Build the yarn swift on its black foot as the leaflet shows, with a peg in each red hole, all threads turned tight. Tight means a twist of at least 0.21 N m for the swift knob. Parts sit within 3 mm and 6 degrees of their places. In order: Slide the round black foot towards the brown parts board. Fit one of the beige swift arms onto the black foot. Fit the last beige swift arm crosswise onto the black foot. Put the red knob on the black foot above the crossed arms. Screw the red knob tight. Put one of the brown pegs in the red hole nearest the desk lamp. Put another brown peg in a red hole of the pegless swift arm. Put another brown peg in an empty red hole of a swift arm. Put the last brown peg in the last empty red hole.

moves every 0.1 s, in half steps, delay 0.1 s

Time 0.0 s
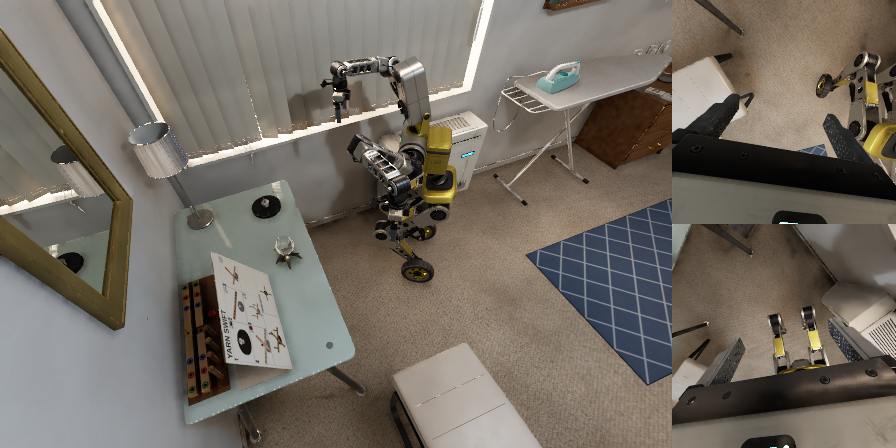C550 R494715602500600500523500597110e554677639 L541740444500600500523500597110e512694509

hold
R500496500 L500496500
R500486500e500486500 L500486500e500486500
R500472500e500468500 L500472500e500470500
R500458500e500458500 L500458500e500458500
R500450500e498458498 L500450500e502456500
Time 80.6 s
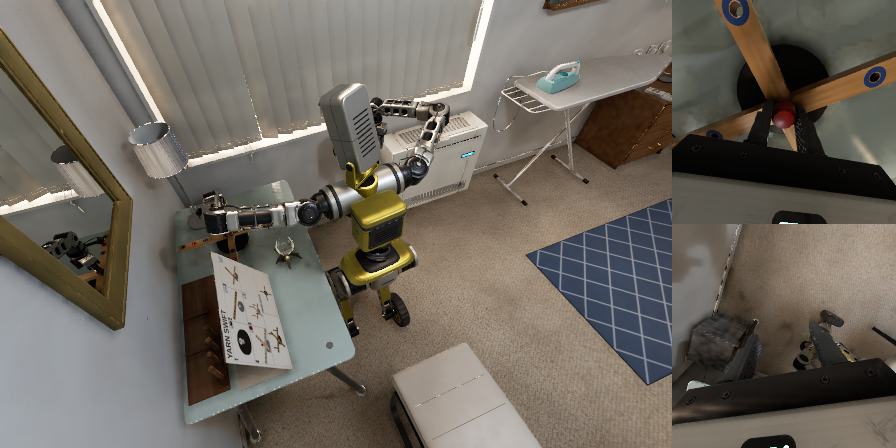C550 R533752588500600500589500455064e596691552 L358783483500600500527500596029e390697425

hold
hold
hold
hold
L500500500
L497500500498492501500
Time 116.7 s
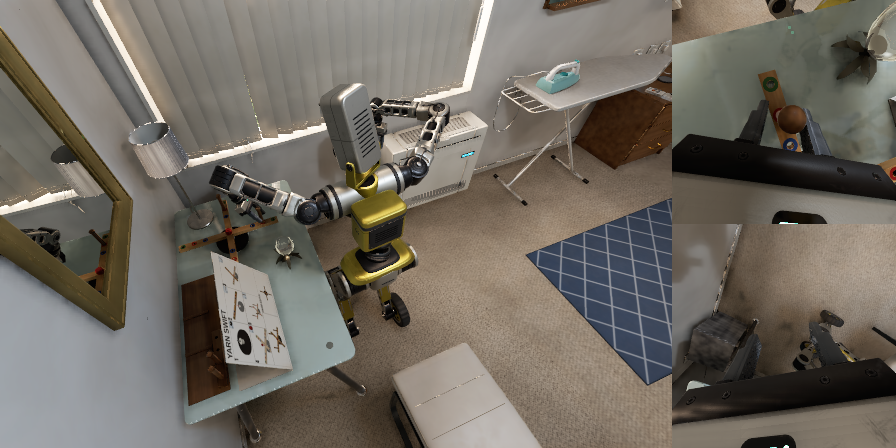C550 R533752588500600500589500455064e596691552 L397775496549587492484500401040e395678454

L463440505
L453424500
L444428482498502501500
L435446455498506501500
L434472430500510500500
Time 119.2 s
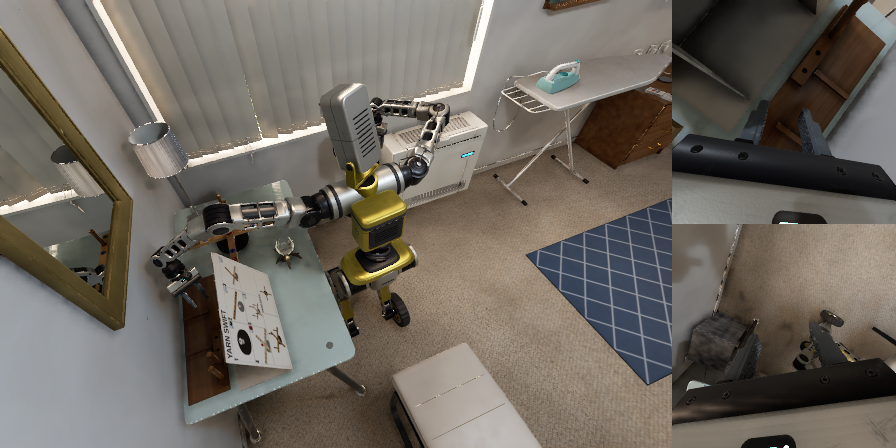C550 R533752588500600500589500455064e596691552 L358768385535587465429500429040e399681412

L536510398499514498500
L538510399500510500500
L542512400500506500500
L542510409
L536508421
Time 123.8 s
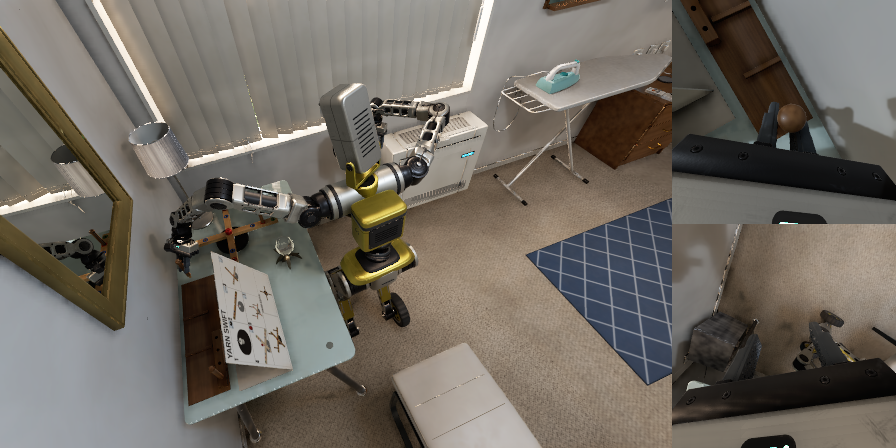C550 R533752588500600500589500455064e596691552 L336760417483586453406500535015e401669427

L469514603501534502500
L468514603500534500500
L471516604500534500500e483524545
L470518602503534500500e482526548
L468518603503534500500
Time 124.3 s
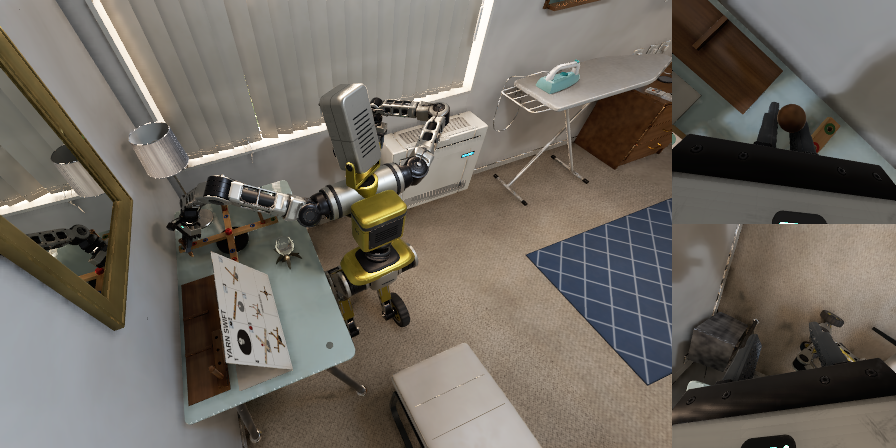C550 R533752588500600500589500455064e596691552 L327764445469586460422501563015e396674438

L469518595500532500500
L474516581500528500500
L482510556501518502500
L492504525501508502500
hold
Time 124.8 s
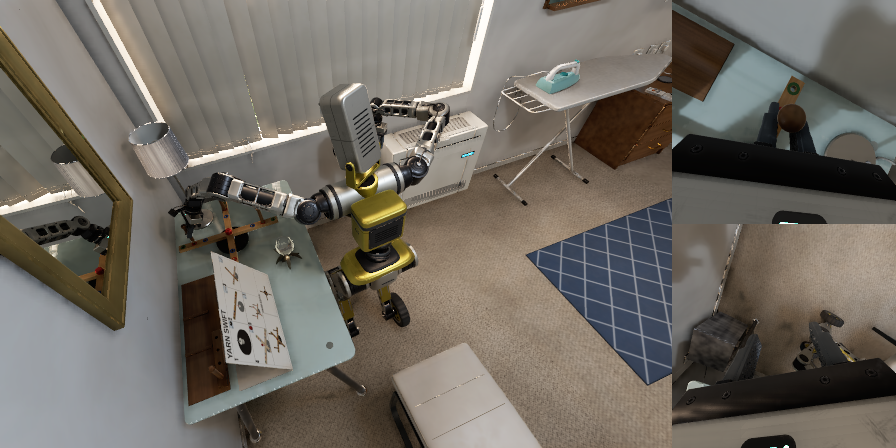C550 R533752588500600500589500455064e596691552 L320768469459586470442500581015e393682449

hold
hold
hold
L499506498
L499512498502500499500
L496516495
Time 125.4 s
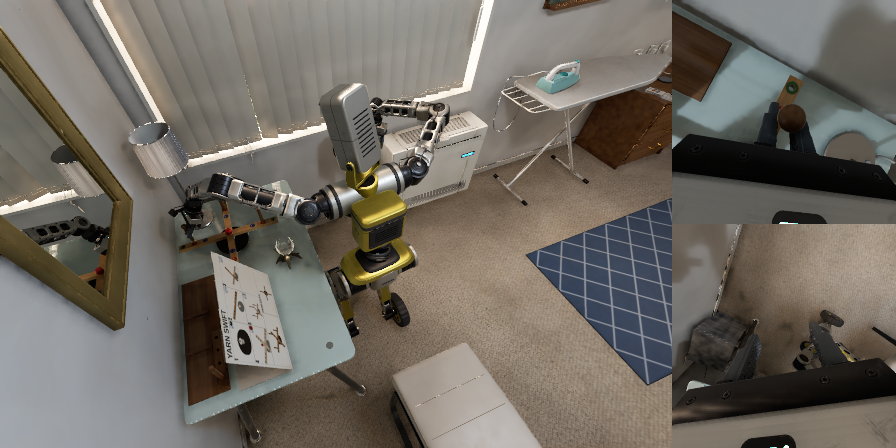C550 R533752588500600500589500455064e596691552 L320769469459586471442500581015e392683450

L494514492
L495514497
L500514500
L500522500
L500520500
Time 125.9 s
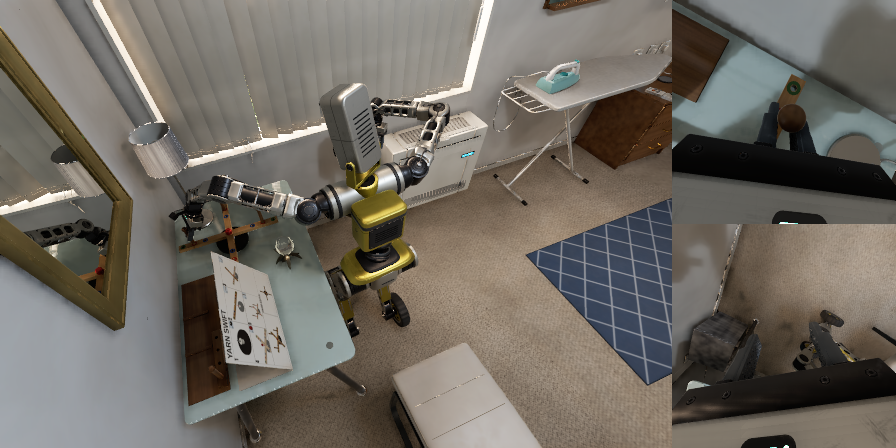C550 R533752588500600500589500455064e596691552 L319772468460587472442500581015e391685450

L500512500
hold
hold
L500502500500500500525
hold
hold
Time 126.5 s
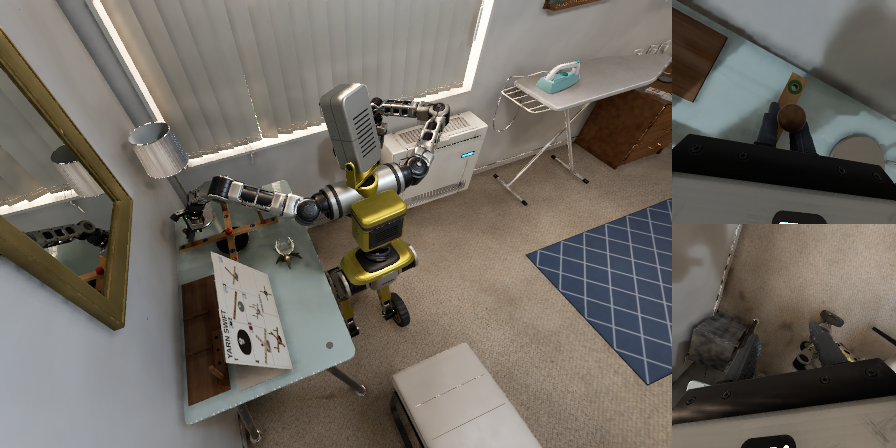C550 R533752588500600500589500455064e596691552 L319775468459587471442500581019e391687451

L500500500
L508482506
L523452515
L543440514500496500500
L564458499500490500500
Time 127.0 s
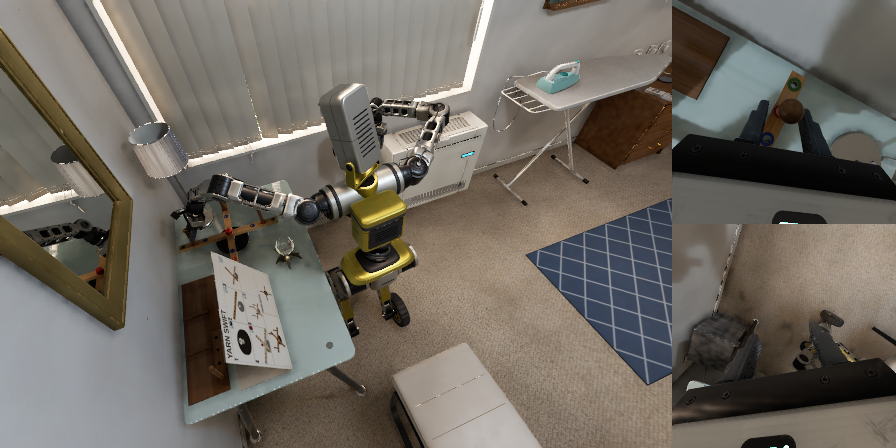C550 R533752588500600500589500455064e596691552 L320773469459587471442500581040e392683450

L566480469500484500500
L553492428500476500500
L537496403500470500500
L525496394499468498500e514478457
L515494392499468498500e512484461
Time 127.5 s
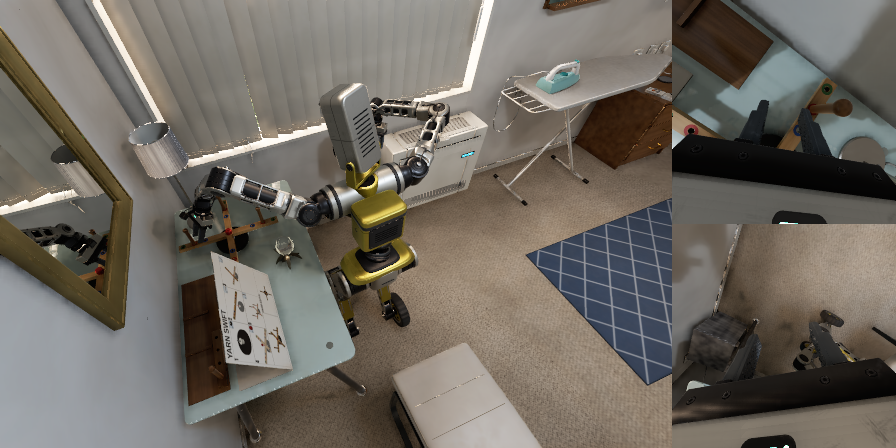C550 R533752588500600500589500455064e596691552 L336764457464587465429499570040e398670441

L511494393500470500500
L509496391500470500500
L509494391499468498500
L511494393499468498500
L512494395500470500500
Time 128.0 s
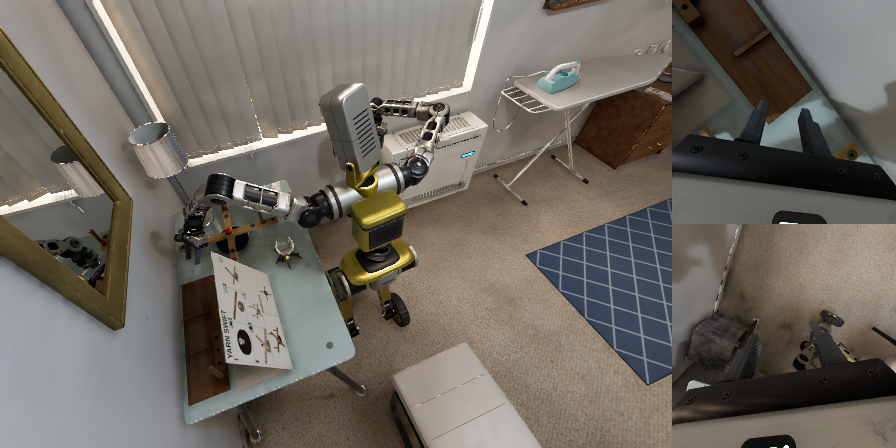C550 R533752588500600500589500455064e596691552 L339762428476587456411499546040e401667429

L515492395498470501500
L516490396497470500500
L519490397499468498500
L520490395500468500500
L526490396500470500500
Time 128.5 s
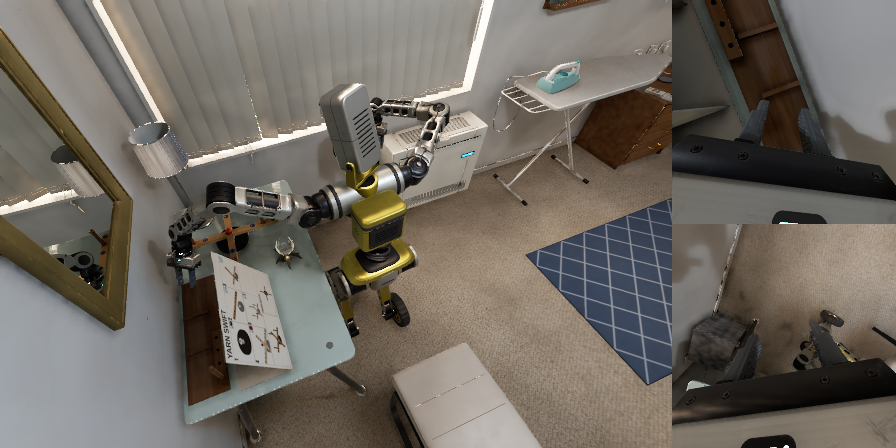C550 R533752588500600500589500455064e596691552 L343760399491587451402500519040e404667420

L531492399500470500500
L538498401498470501500
L543506405497470500500
L549514408499470498500
L553522410500470500500
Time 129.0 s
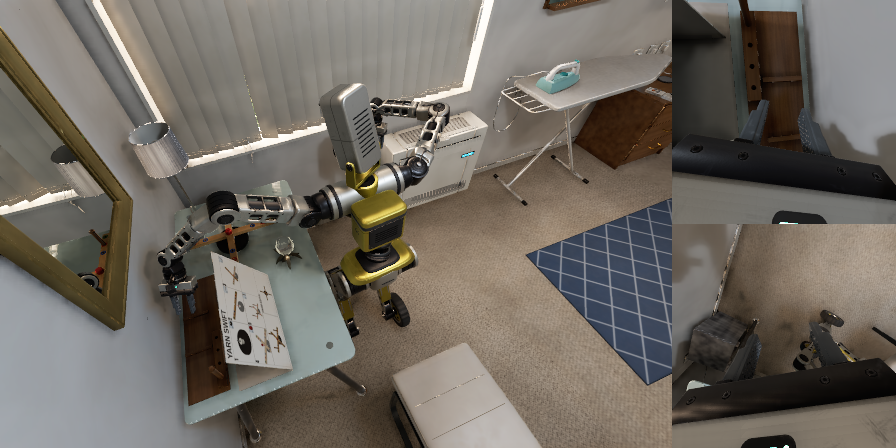C550 R533752588500600500589500455064e596691552 L353760371505587450401499490040e407669411

L557528415500470500500
L559530418500468500500
L559532421500468500500
L558532419499470498500
L554530424499472498500
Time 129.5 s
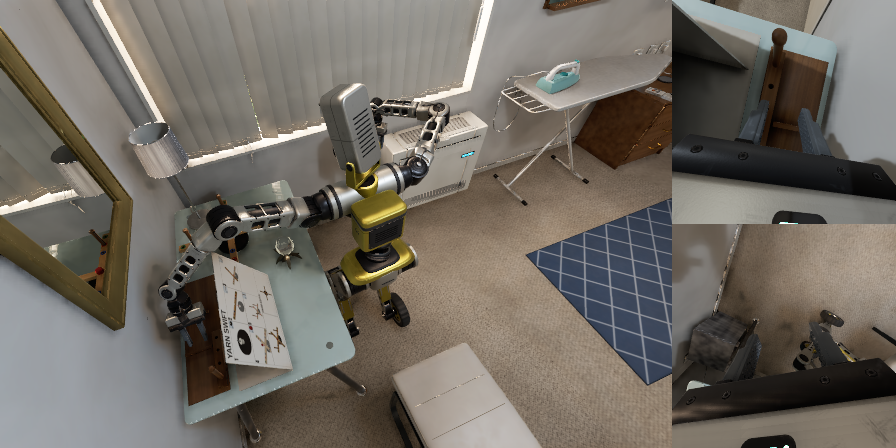C550 R533752588500600500589500455064e596691552 L368767348519587455408500461040e407676403

L547526438498476501500
L533518458498484501500
L515506480
hold
hold
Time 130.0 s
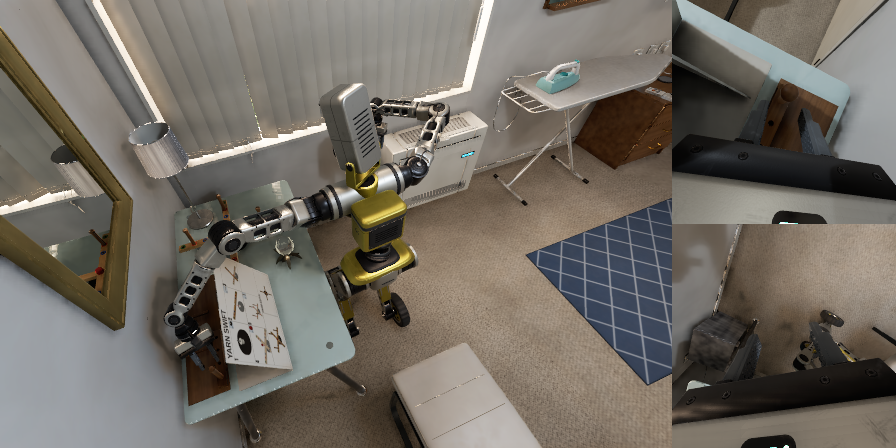C550 R533752588500600500589500455064e596691552 L378773334527587458417500445040e407684397

hold
L505520491
L510538481
L512546480
L512540480500500500500
L512532483
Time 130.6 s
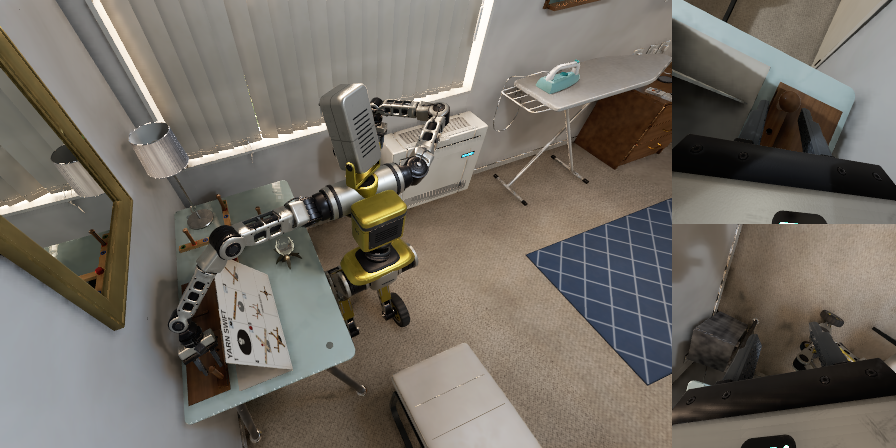C550 R533752588500600500589500455064e596691552 L380778331527587458417500445040e406690395

L508524488
L503514495
hold
hold
hold
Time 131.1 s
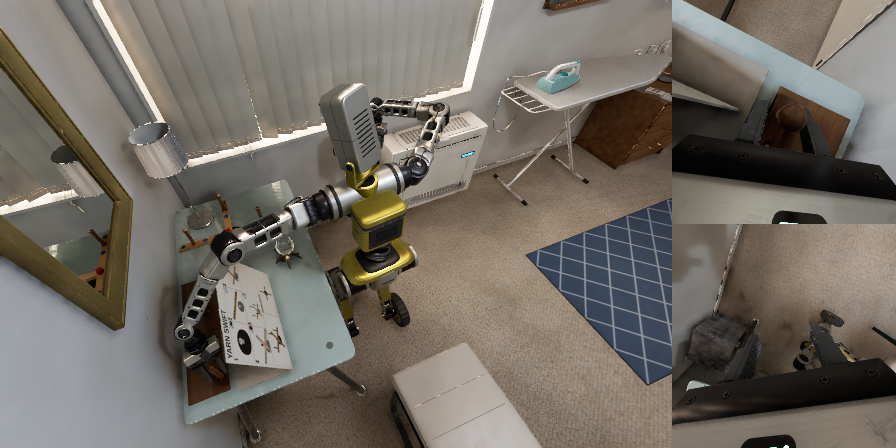C550 R533752588500600500589500455064e596691552 L382785328527587458417500445040e406695394

L502500499500500500460
hold
hold
hold
L500482500
L500452500
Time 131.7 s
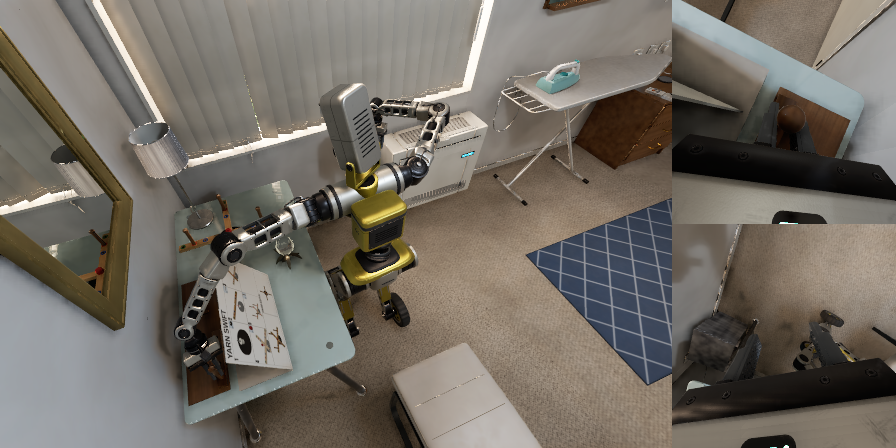C550 R533752588500600500589500455064e596691552 L382785328527587458417500445015e406695394

L490438516
L471448547
L457462571
L456470582
L460472587
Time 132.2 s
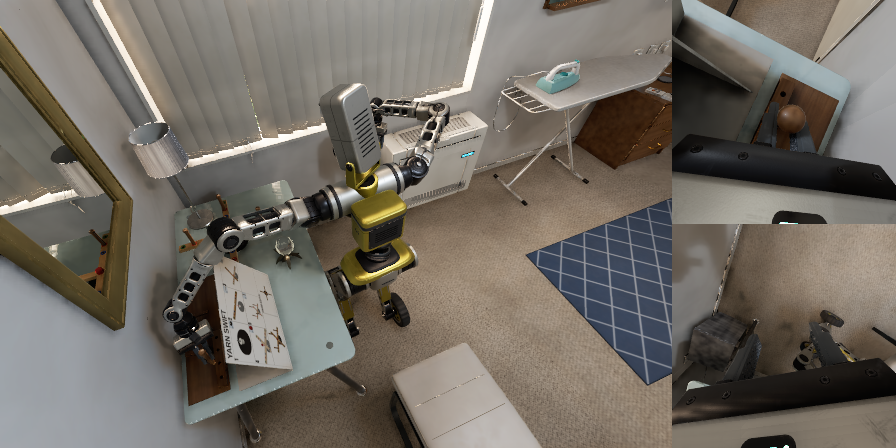C550 R533752588500600500589500455064e596691552 L376772339527587458416500445015e406683399

L461472591
L464472594
L467476595
L468480596
L468480596
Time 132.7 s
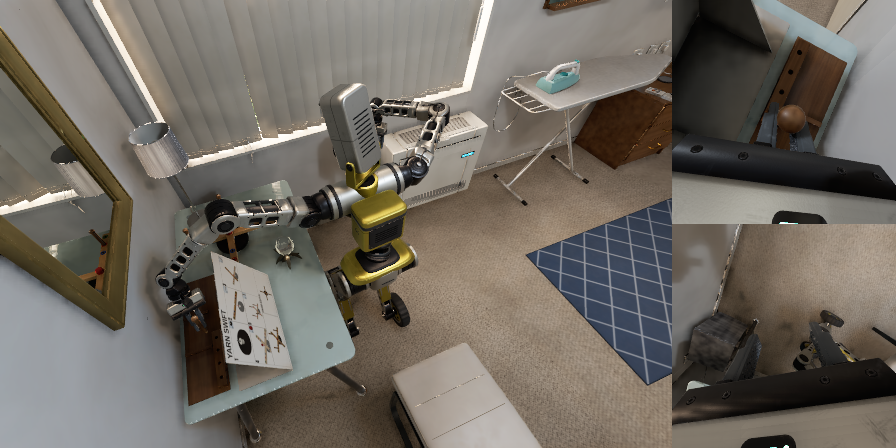C550 R533752588500600500589500455064e596691552 L366764364527586458416500445015e405674409

L469482598
L469484598
L472486598
L473486600
L477488601
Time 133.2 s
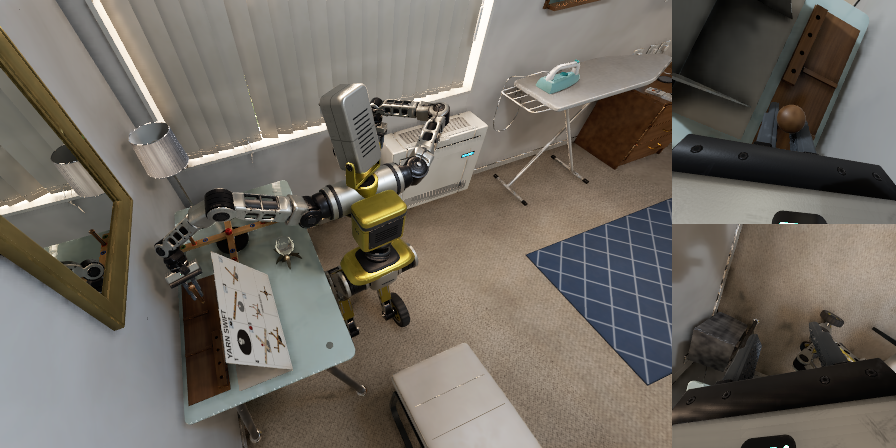C550 R533752588500600500589500455064e596691552 L358760389527586458416500445015e402671417

L482492601
L490498601
L501504602
L517512600e495494541
L533520594
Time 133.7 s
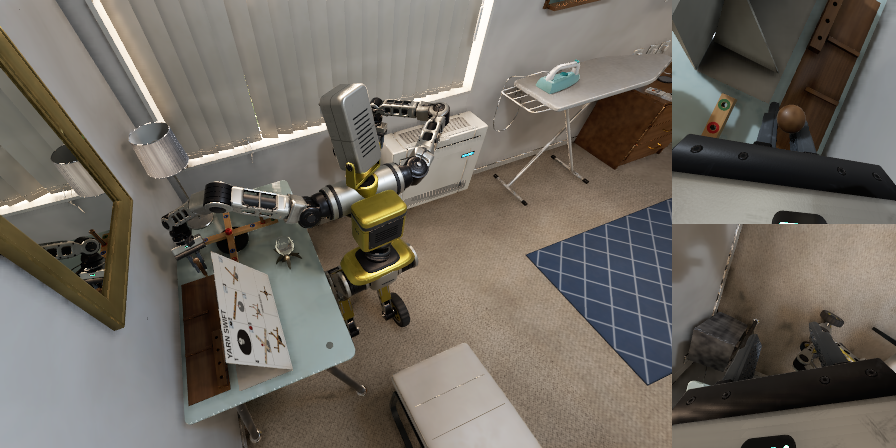C550 R533752588500600500589500455064e596691552 L355759419527586458416500445015e399672426

L547528588
L554532582
L557532570
L553528555
L538520536
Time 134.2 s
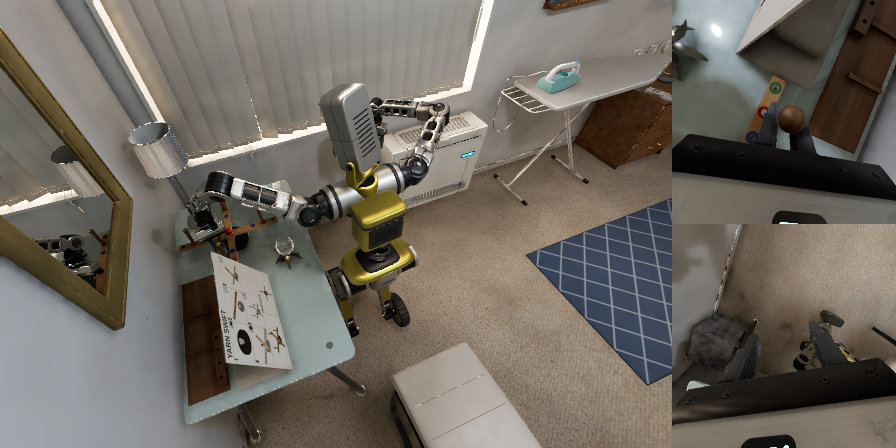C550 R533752588500600500589500455064e596691552 L367766440527586458416499445015e399670436

L518510516
hold
hold
hold
hold
L497504500
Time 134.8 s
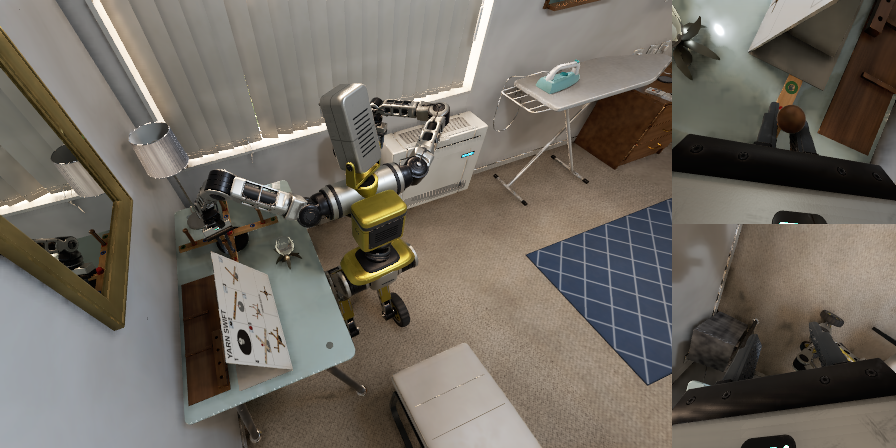C550 R533752588500600500589500455064e596691552 L372768445527587458417500445015e399669438

L497510500
L502514496
L506514492
L505514493
L500514500
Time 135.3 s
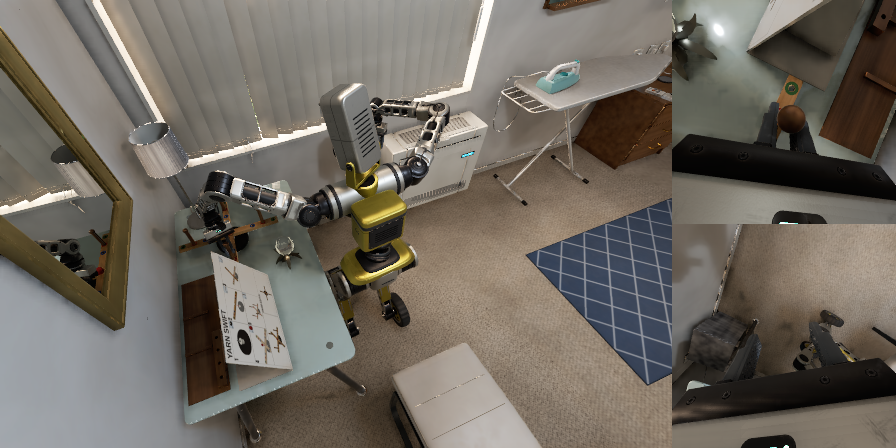C550 R533752588500600500589500455064e596691552 L373771444527587458417500445015e398671438

L500518500
L500518500
L500512500
hold
hold
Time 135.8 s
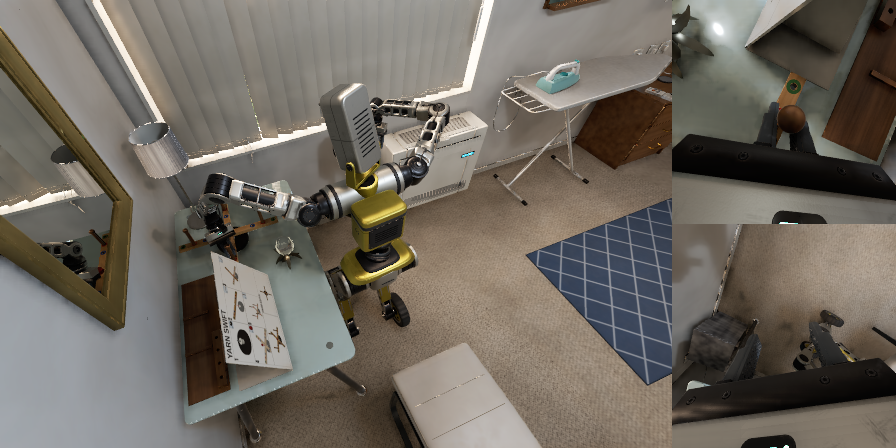C550 R533752588500600500589500455064e596691552 L373775444528587458417500445015e396673438

L500500500501500502535
hold
L500500500500500500500
hold
L497496503
L492476512
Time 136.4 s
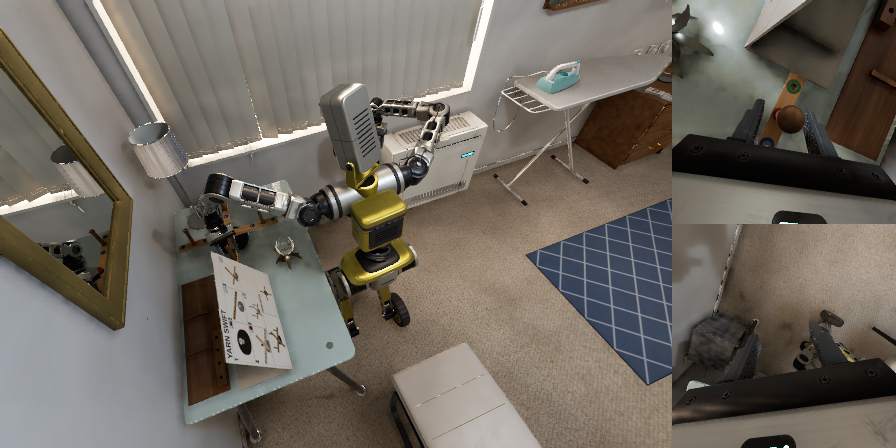C550 R533752588500600500589500455064e596691552 L373775444527587458417500445050e396673438

L485450523e512478511
L480426532e519470513
L477412535e520470512
L478404533e519470505
L483402530e515478490
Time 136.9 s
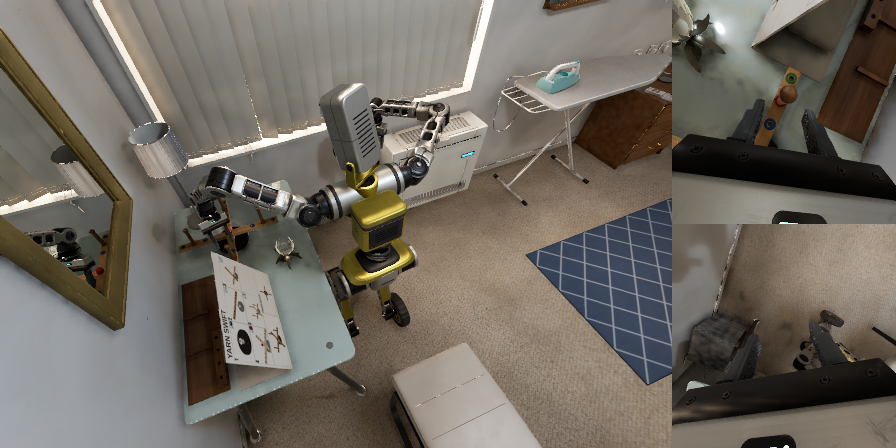C550 R533752588500600500589500455064e596691552 L368760450527587459417500445050e400667440

L487414521e511486488
L487434516e505494491
L492464509
hold
hold
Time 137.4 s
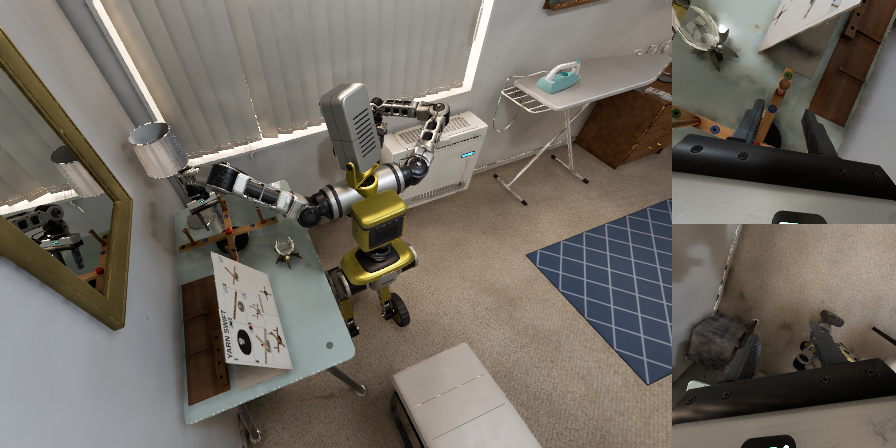C550 R533752588500600500589500455064e596691552 L365740456527587459417500445050e403663438

hold
hold
L500500500
hold
hold
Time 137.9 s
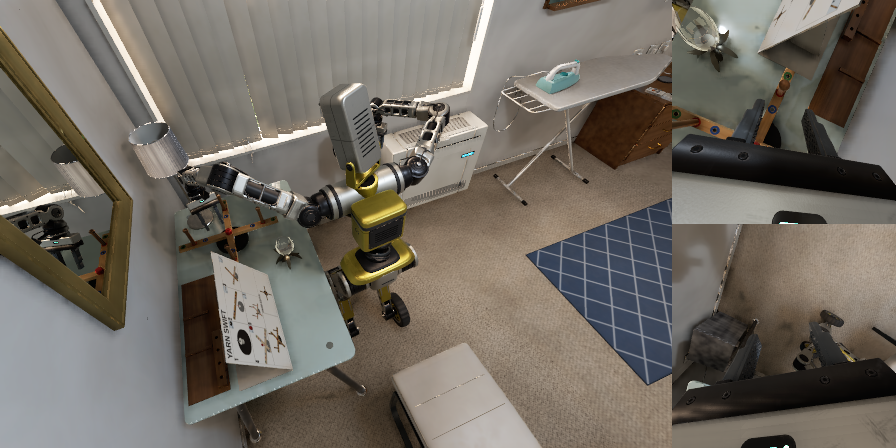C550 R533752588500600500589500455064e596691552 L365740456527587458417500445050e403664438

hold
hold
